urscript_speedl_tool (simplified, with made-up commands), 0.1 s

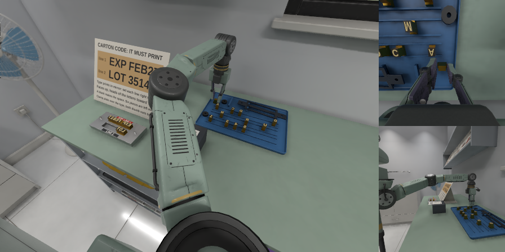R 136 452 632, 0 100 0, -89 0 45, 24. Base. Head 21 46. Camera 1320, 0 73 69, 100 0 0

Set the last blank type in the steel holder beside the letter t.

speedl(in_tool([-0.008, -0.006, 0.019, 0.00, 0.00, 0.00]), a=5)
rq_move(205)
set_base([0.000, 0.000, 0.00])
set_head([0.00, 0.00])
